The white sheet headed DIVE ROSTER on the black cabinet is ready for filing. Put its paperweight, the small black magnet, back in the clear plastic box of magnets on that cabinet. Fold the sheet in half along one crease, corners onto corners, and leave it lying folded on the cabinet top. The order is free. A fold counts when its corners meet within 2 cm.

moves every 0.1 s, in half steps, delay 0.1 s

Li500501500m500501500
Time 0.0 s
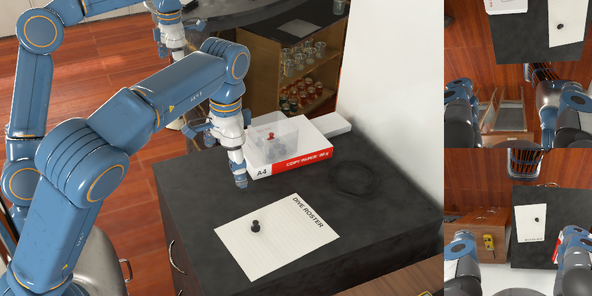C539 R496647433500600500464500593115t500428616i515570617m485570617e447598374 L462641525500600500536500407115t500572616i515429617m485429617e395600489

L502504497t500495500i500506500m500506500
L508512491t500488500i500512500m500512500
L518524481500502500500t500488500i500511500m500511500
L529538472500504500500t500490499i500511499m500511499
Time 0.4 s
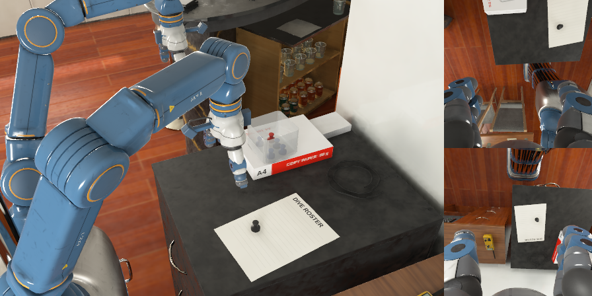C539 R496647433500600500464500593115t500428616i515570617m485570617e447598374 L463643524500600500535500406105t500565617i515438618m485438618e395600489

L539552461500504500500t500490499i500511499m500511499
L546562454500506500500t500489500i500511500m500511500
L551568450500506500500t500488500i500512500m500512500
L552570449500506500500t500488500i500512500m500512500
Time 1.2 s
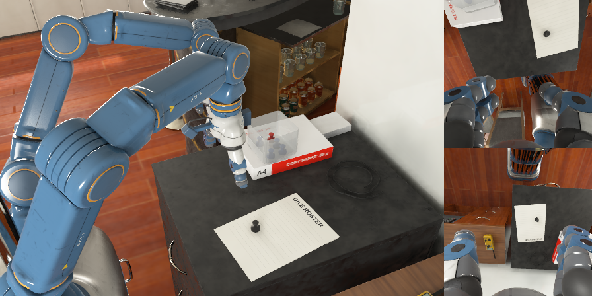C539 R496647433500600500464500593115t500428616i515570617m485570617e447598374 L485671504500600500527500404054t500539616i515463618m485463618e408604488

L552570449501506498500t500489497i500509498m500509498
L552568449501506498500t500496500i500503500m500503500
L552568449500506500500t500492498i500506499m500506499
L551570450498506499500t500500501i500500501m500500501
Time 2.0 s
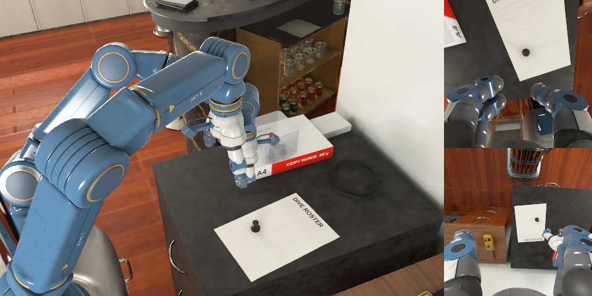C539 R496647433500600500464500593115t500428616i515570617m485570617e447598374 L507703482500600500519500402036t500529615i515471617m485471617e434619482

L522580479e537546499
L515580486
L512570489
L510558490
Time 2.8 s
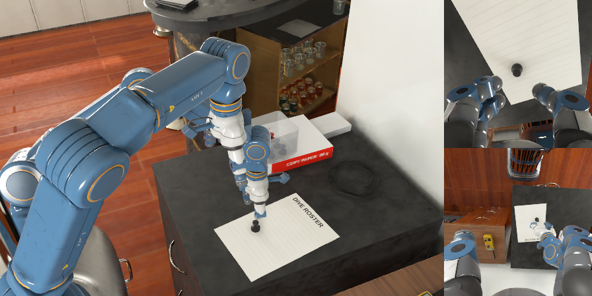C539 R496647433500600500464500593115t500428616i515570617m485570617e447598374 L513728477500600500518500402039t500531616i515470617m485470617e447634480

L498498499
hold
hold
L498498499
hold
L498498499
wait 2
L500510500t500497500i500503500m500503500
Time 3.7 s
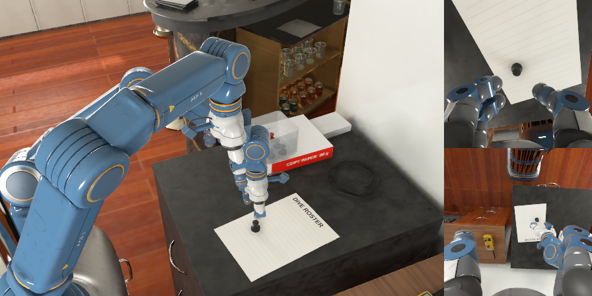C539 R496647433500600500464500593115t500428616i515570617m485570617e447598374 L513728476500600500518500402039t500531616i515470617m485470617e446634480

L501522498t500499500i500502500m500502500
L501538498t500497499i500503499m500503499
L503550499t500500501i500501500m500501500
L503552499t500498499i500502499m500502499
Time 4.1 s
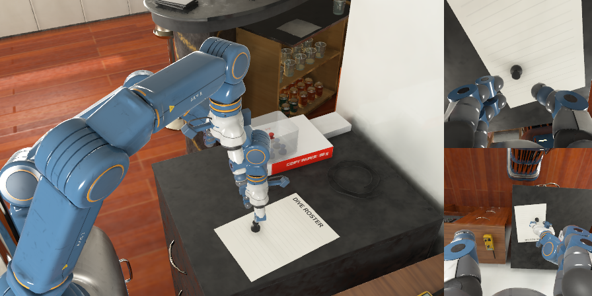C539 R496647433500600500464500593115t500428616i515570617m485570617e447598374 L513733476500600500518500402035t500530615i515472617m485472617e448637480

L501548498t500499500i500501500m500501500
L498538499i500501500m500501500
L499528502t500498500i500502500m500502500
L499514502t500500501i500500501m500500501
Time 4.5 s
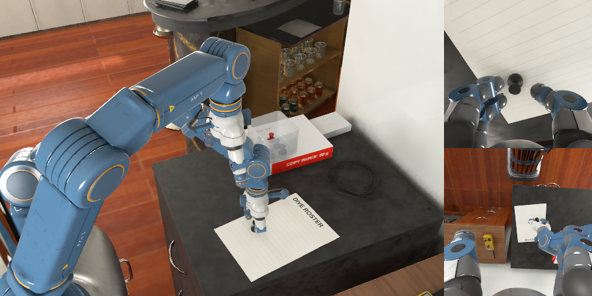C539 R496647433500600500464500593115t500428616i515570617m485570617e447598374 L514743476500600500518500402033t500528615i515473617m485473617e451643479

Lt500499500i500501500m500501500
Lt500501500i500499500m500499500
L498500499t500495500i500505500m500505500
Lt500496500
Lt500496500i500505500m500505500
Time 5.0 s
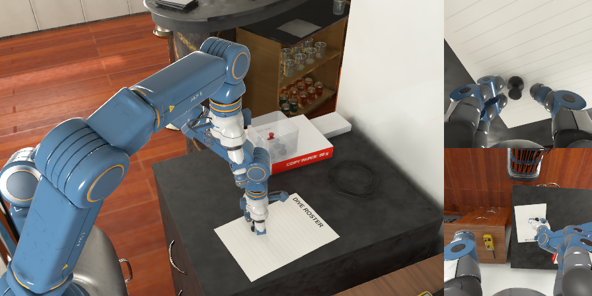C539 R496647433500600500464500593115t500428616i515570617m485570617e447598374 L514745476500600500518500402031t500527616i515474617m485474617e452644479

Lt500495500i500506500m500506500
Li500506500m500506500
Lt500496500i500506500m500506500
Lt500495500i500506499m500506499
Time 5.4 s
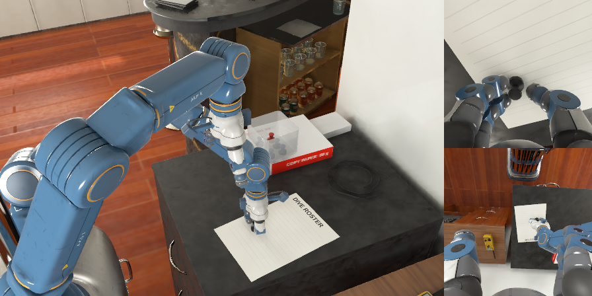C539 R496647433500600500464500593115t500428616i515570617m485570617e447598374 L513745476500600500518500402020t500522616i515480618m485480618e452644479

Lt500495500i500506499m500506499
Lt500495500i500507502m500507502
Lt500495500i500506503m500506503
Lt500495500i500507501m500507501
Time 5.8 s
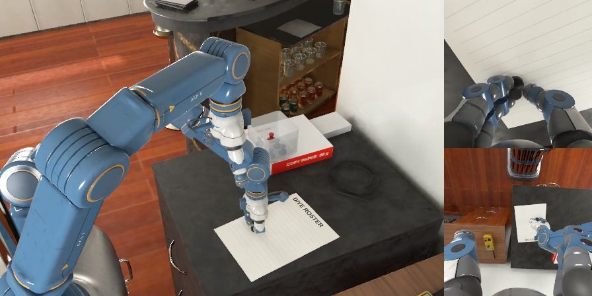C539 R496647433500600500464500593115t500428616i515570617m485570617e447598374 L513745476500600500518500402009t500517616i515486618m485486618e452644479

Lt500495500i500507498m500507498
Lt500499499i500504498m500504498
Lt500497497i499503498m501503498
hold
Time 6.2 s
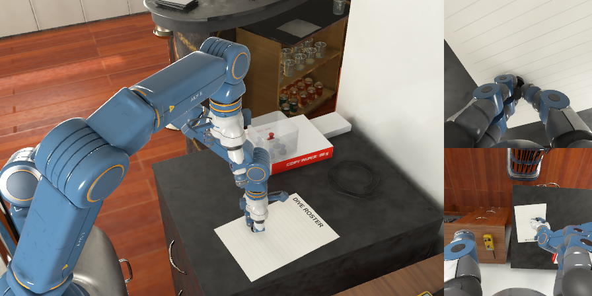C539 R496647433500600500464500593115t500428616i515570617m485570617e447598374 L513745476500600500518500402002t500515617i516490620m484490620e452644479

Lt500496498m501502500
Li499502500
hold
Li498503499m502504498
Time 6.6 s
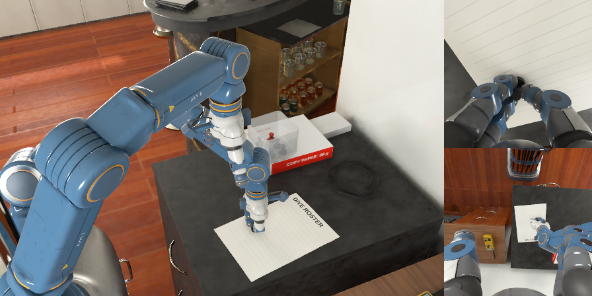C539 R496647433500600500464500593115t500428616i515570617m485570617e447598374 L513745476500600500518500402002t500514616i516490620m484489621e452644479

R500496500 L500494500
R500484500e500484500 L500482500e499484504
R497468501e500466500 L500466500e499468504
R497454501e500458500 L500454500e499456502
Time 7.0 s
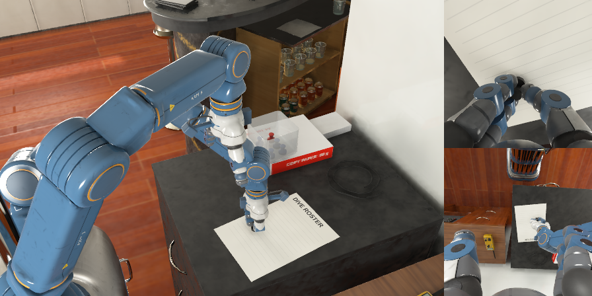C539 R496645433500600500464500593115t500428616i515570617m485570617e447597374 L514744476500600500518500402002t500514616i516490620m484490620e451643480

R498446499e499458502 L498448499e497452501
R498450499e499458502 L498450499e497452501
R498458499e500460500 L498458499e500458500
R500464500e501462498 L498464499e500462500
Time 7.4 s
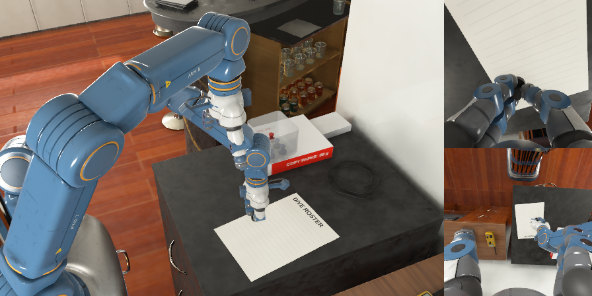C539 R496634433500600500464500593115t500428616i515570617m485570617e446588374 L514733476500600500518500402001t500514616i516490620m484490620e451633480

R500462500e500460500 L498462499e500462500
R498466499e500460500 L500466500e503464499
R498478499e499466497 L500478500e503474499
Li497503499m503502499
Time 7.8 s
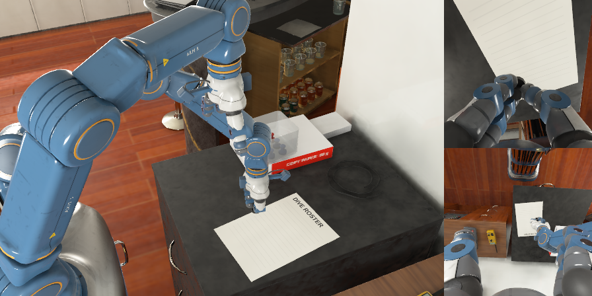C539 R496626433500600500464500593115t500428616i515570617m485570617e447579374 L514724476500600500518500402001t500514616i516490620m484490620e451624480

R500500500
hold
hold
hold
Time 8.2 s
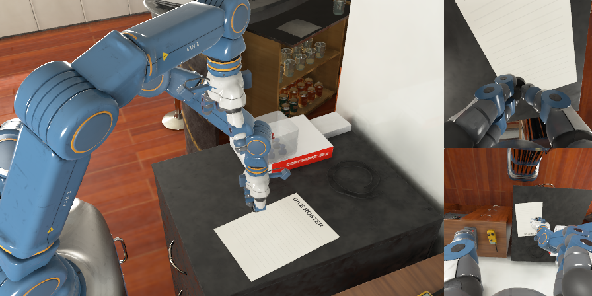C539 R496626433500600500464500593115t500428616i515570617m485570617e447577374 L514724476500600500518500402002t500514616i516489621m484490620e452623480

R501508503500504500500 L499492509501500498500
R507522507500510500500 L501484520501500496500
R516542516500516500500 L504474537502498494500
R521560522500524500500 L505464552503496492500
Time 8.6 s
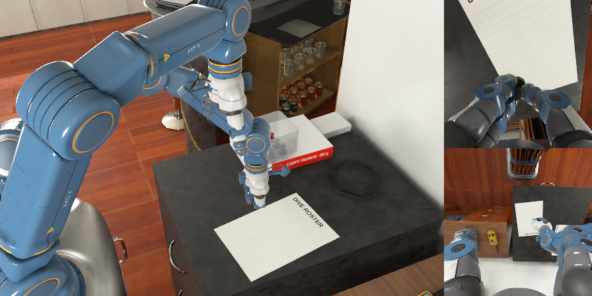C539 R496628434500600500468500595115t500428616i515570617m485570617e447577374 L514722478501600500518500402002t500514616i516489621m485490620e451622481

R528578526500530500500 L508452569504494491500
R532588532501534498500 L509444579504492488500
R533592533501536498500 L508442583504492488500
R532592532501536498500 L507444585505494489500
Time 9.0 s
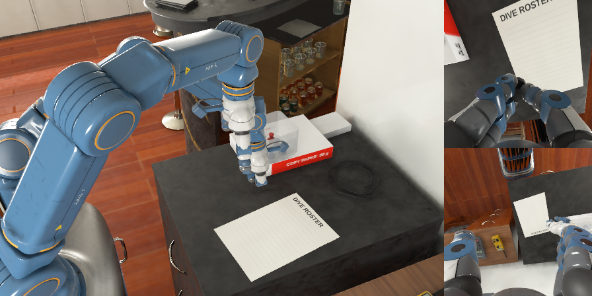C539 R503645440500600500489500599115t500428616i515570617m485570617e453581381 L516712493509600503523501403002t500514616i516491620m485490620e446616486

R532592532501536498500 L510448584506494487500
R533592533501536498500 L512456586505494486500
R533592533500536500500 L510468587504494488500
R533592533500536500500 L510476587505492489500
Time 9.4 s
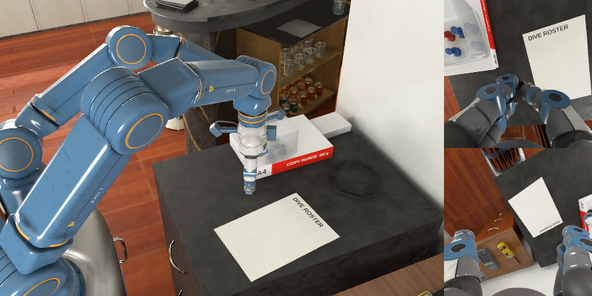C539 R510666447500600500517500598115t500428616i515570617m485570617e461590391 L518701512518598507528502404001t500514616i516491620m485490620e440613493

R533592533501536498500 L512486588505492489500t500496498i497501500
R533592533501536498500 L512490588504494488500
R532592532501536498500 L509492586504494488500
R532592532501536498500 L508494581504494491500
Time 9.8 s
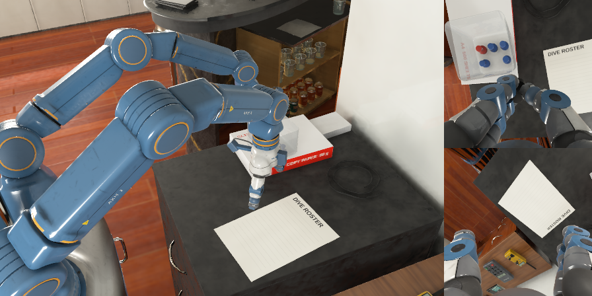C539 R518687455500600500544500590115t500428616i515570617m485570617e469603403 L520697532526596511533502406001t500514616i515492620m484489621e438618499

R533592533501536498500 L507496568504496491500
R532592532503536499500 L505496552503498492500
R528592526503536499500 L502496528502498497500
R522592520501534498500
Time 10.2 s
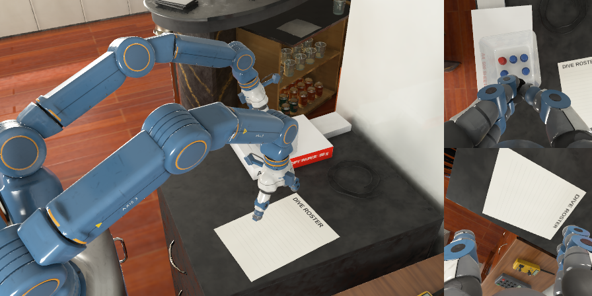C539 R525708462500600500567500574115t500428616i515570617m485570617e474621413 L522697547532594514536502407001t500514616i515493619m484489621e438626504

R514590515501530498500
R509584508501528498500 Li498498501m503504499
R505570503501524498500
R499554502501518498500
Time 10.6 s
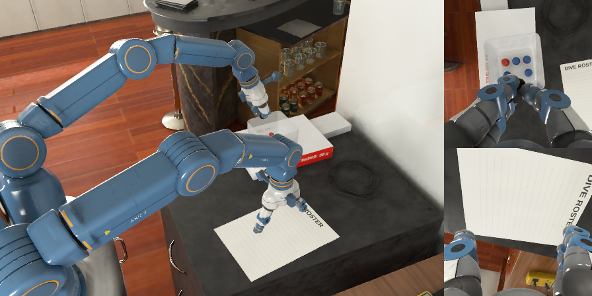C539 R529728465500600500583500555115t500428616i515570617m485570617e476640419 L522696548532594515537503407001t500514616i515492619m484489621e438627504

R497530501
R500508500 Lt500497498i499499500
R501500498500500500500
R498498499
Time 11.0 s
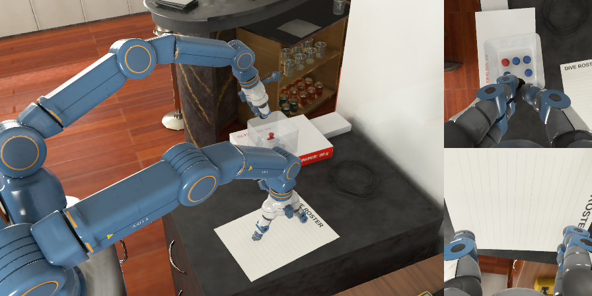C539 R529736466501600500587499549115t500428616i515570617m485570617e476646420 L522696548532594515537503407002t500514616i515492620m484488621e438626504

L500500500
L502508501500502500500
L503520502501504498500
L507538507502506497500
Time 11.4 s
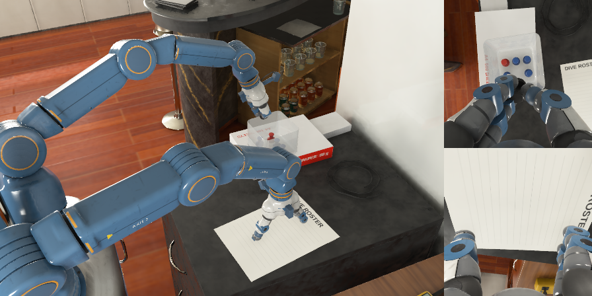C539 R529735466501600500587499548115t500428616i515570617m485570617e476646420 L522697548532594515536503407002t500515616i515491620m485489621e439627504

L509552508502510497500
L509556508503510499500
L507552507503506499500
L507544505
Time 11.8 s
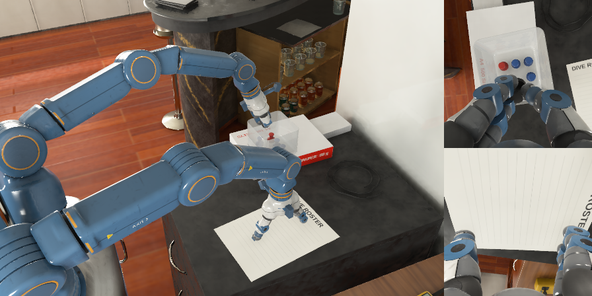C539 R529735466501600500587499548115t500428616i515570617m485570617e476646420 L524708550534593514530504405002t500515616i515491620m485489621e441636505

L505538503
L503530502
L503524502500502500500t500497499m502503499
L502512501t500499499i500500501m501501499
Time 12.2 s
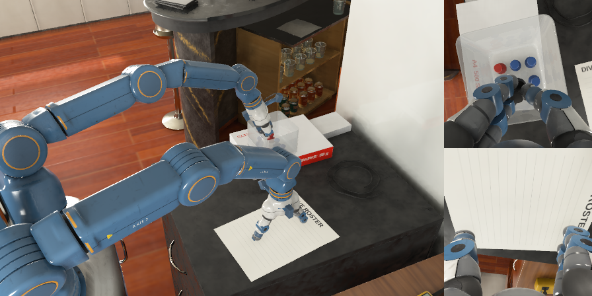C539 R529735466501600500587499548115t500428616i515570617m485570617e476646420 L526717551534593515529504405002t500515616i515491620m485489621e443645505

Lt500501500i500499499m500499500
Lt500501500i500497498m500498497
Lt500501499m501496497
Lt500502499i500494498m501495497
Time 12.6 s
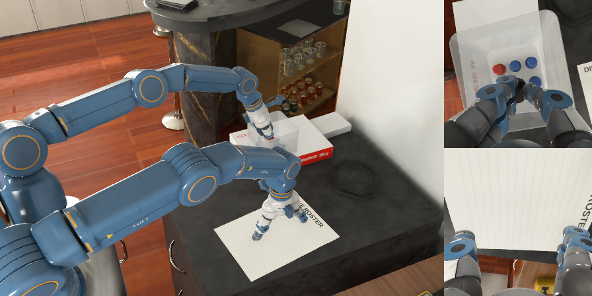C539 R529735466501600500587499548115t500428616i515570617m485570617e476646420 L526718551534593514529504404004t500517617i515491620m484489621e443648504

Lt500506499i500489499m501489499
Lt500506500i500489500m501490499
Lt500503500i500493500m500494500
Lm500498500
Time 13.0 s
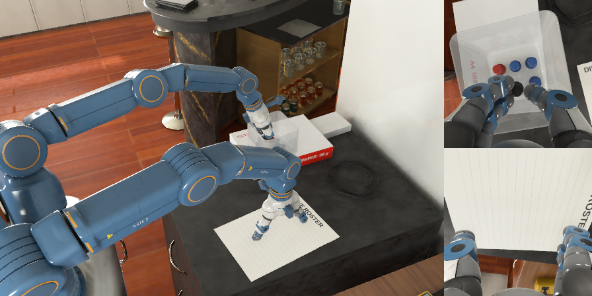C539 R529735466501600500587499548115t500428616i515570617m485570617e476646420 L526718551535593514529504404015t500521616i515484617m485482618e443648504

Lt500499500
hold
hold
R500510500 L497488498
R500522500 L495472497
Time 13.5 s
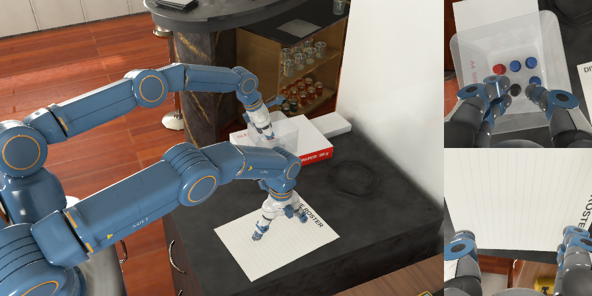C539 R529735466501600500587499548115t500428616i515570617m485570617e476646420 L526718551535593514529504404019t500521616i515480618m485480618e443648504

R497534501 L489450495e479444512
R497542501 L480436494501500498500e470422516
R499538502 L461436493502500494500
R499532502 L441450486504500491500
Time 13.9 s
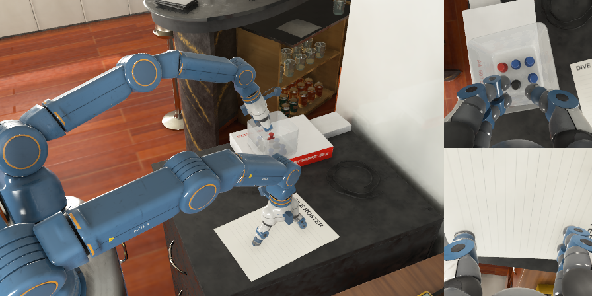C539 R529743466501600500587499548115t500428616i515570617m485570617e476653420 L524708550535592515529505404018t500521616i515480618m485480618e439635507

R499522502 L422466483507502486500
R498516499 L407486480507502483500t500502500i500498500m500498500
R493506500 L402502474505502482500t500508500i500492500m500493500
R484502501500502500500 L403514468506502480500t500513500i500487500m500487500
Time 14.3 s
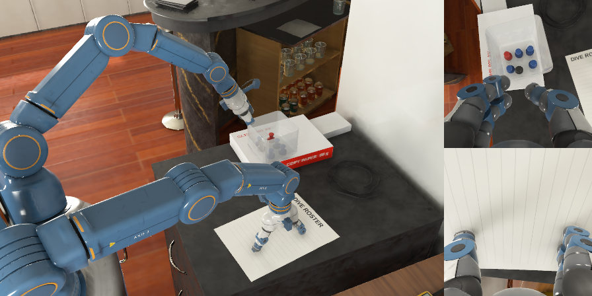C539 R529748466501600500587499548115t500428616i515570617m485570617e475660421 L508701547545587519529507404019t500521616i515480618m485480618e424611509

R475502505501504498500 L408526461509502480500t500517500i500483500m500483500
R464502507501504498500 L410536458509502480500t500519500i500481500m500481500
R453502509500504500500 L413540457508502478500t500520500i500480500m500480500
R444502510500506500500 L413540460509502477500t500520500i500479500m500479500
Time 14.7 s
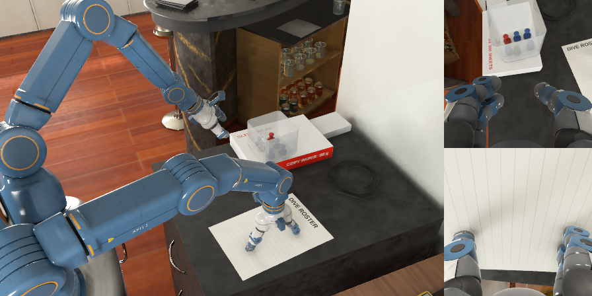C539 R523748467501600500588499547115t500428615i515570617m485570617e475653422 L487706539559577524528508404049t500537616i515466618m485465618e417600505

R438500513501506498500 L412540459510502478500t500520499i500479499m500479499e504518515
R438500513501506498500 L412540459510502478500t500520499i500479499m500482499e509534526
R440502510500506500500 L415540458510502478500t500516500i500484500m500484500
R440502510500506500500 L416542457510502478500
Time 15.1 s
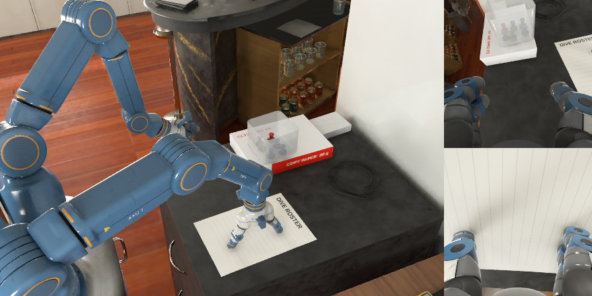C539 R511748469501600500590499543115t500428615i515571617m485571617e471643426 L467715530571564529529511405095t500560616i515442618m485443618e417603508

R440502512500506500500t500501501 L418542453508502478500i500494500m500494500
R440502512500508500500 L425542446508504478500t500503499i500496499m500496499
R439502511501508498500 L434544437508502481500
R440502510501506498500 L439546429508502481500e510638538
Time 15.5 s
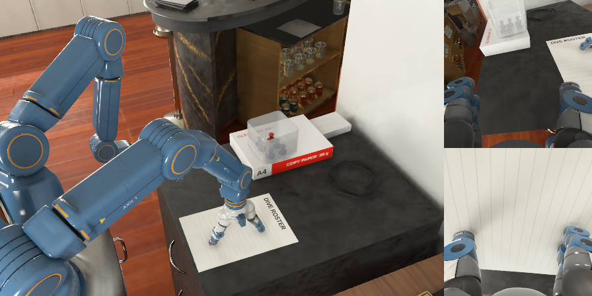C539 R498748472500600500592500538115t500428615i515571617m485571617e466637430 L449724519580550531529513405115t500570616i515431618m485432618e418622519

R443502509500506500500 L445548425507502483500e490654532
R444502510500506500500 L447550425507502483500e452654538
R452502510 L455552428506502485500e424646533
R461502507501502498500 L463556433504502488500e412632519
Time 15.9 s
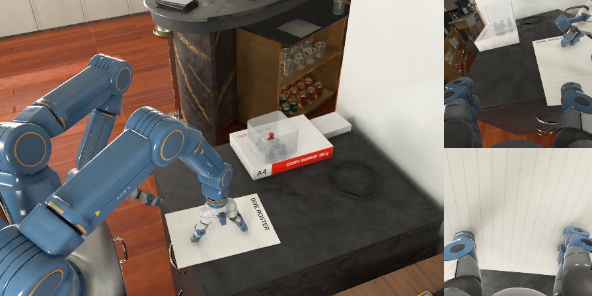C539 R485748474500600500594500534115t500428616i515571617m485571617e459632434 L437734503586538533530514406115t500571616i515430617m485430617e414653527

R478502504 L477558438503502492500e417616504
R494502501500502500500 L488558443502502494500e431600491
R500502500 L493552454e443580485
L495542465e453558484
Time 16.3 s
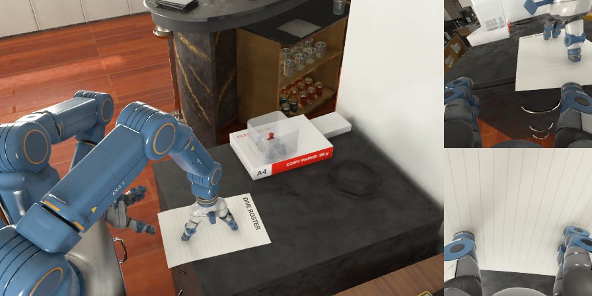C539 R480748475500600500595500532115t500428616i515571617m485571617e456631436 L431746489589531534531515406115t500572615i515429617m485430617e397680528

L496524481500500500500e472532491
L498508492
hold
hold
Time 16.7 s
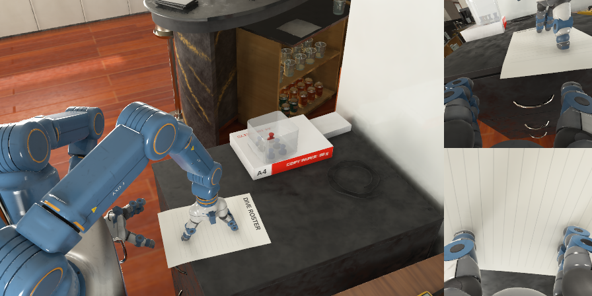C539 R480748475500600500595500532115t500428616i515571617m485571617e456631436 L430752484589531534531515406115t500572615i515429617m485430617e390688526

L499500502
hold
hold
L501502503
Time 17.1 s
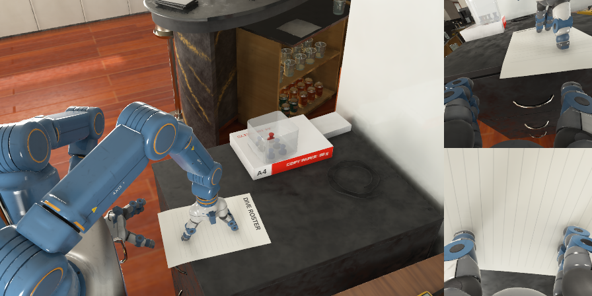C539 R480748475500600500595500532115t500428616i515571617m485571617e456631436 L430752484589531534531515406115t500572615i515429617m485430617e390688526

hold
hold
hold
R500490500
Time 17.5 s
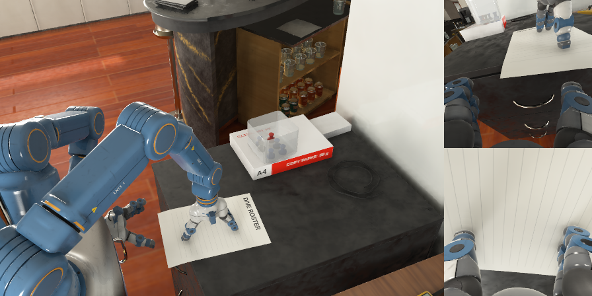C539 R480748475500600500595500532115t500428616i515571617m485571617e456631436 L430753484589531534531515406115t500572615i515429617m485430617e390688526

R502480501501502498500
R509476504501512498500
R515478503500524500500
R521484505501530503500
